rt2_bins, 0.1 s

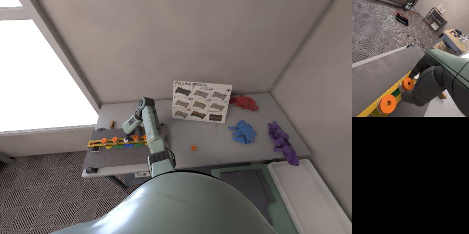R 513 348 134, 1 1 -100, -61 79 0, 22, tips 20 28 149, 20 86 150, 8 52 90, -13 48 80. Base. Head 10 53. Camera 104 14 948, 60 10 -80, 17 -98 0

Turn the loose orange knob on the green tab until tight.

0 128 128 128 128 128 129 211 128 128 128 128 128 128 128 128 128 128 128 128 128 128 128 128 128
